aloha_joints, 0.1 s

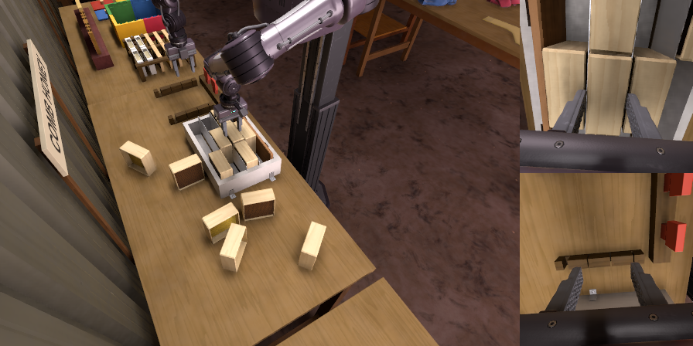R joints 84 88 -123 118 -55 -17 31, 290 -383 196, 0 0 -100, -99 11 0, 57. L joints 75 0 -124 96 -57 -19 89, 285 -29 130, 0 -1 -100, 99 -11 0, 48. Torso joints 931. Base. Camera 683 703 908, -37 -51 -78, -82 58 1
[1.308, 0.001, -2.165, 1.682, -0.997, -0.331, 1.554, 0.43, 1.475, 1.543, -2.139, 2.064, -0.966, -0.300, 0.539, 0.52, 0.931, 0.000, 0.000, 0.000]

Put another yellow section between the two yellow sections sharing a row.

[1.309, 0.002, -2.165, 1.683, -0.997, -0.331, 1.555, 0.54, 1.475, 1.543, -2.139, 2.064, -0.966, -0.300, 0.539, 0.52, 0.931, 0.000, 0.000, 0.000]
